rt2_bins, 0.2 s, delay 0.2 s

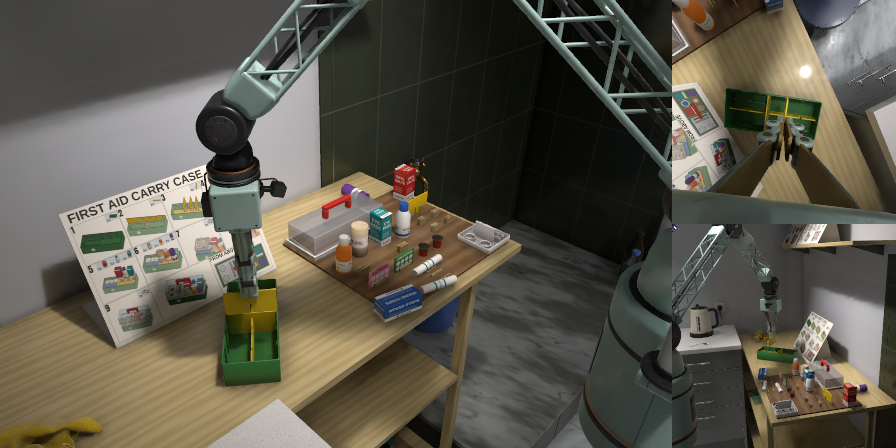R 632 540 171, 0 -2 -100, -81 59 -1, 2. Camera -123 1015 847, 62 -58 -52, -69 -73 0

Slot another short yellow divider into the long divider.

0 128 128 123 128 128 128 255
